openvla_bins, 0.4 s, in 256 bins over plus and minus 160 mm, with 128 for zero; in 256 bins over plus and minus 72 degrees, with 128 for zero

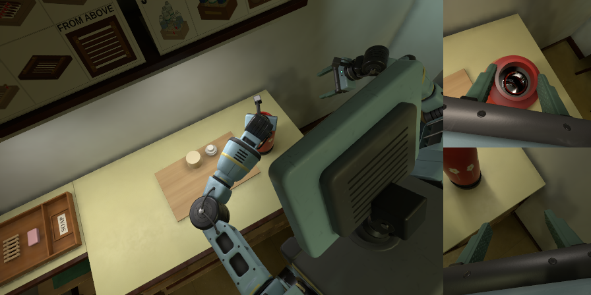R 391 -243 970, -45 15 88, -7 -99 13, 80. L 163 -119 991, 22 -27 94, 97 13 -19, 60. Base. Camera 1853, -10 -47 -87

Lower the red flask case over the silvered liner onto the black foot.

128 128 129 164 115 57 184 130 133 138 128 128 128 115 128 128 128
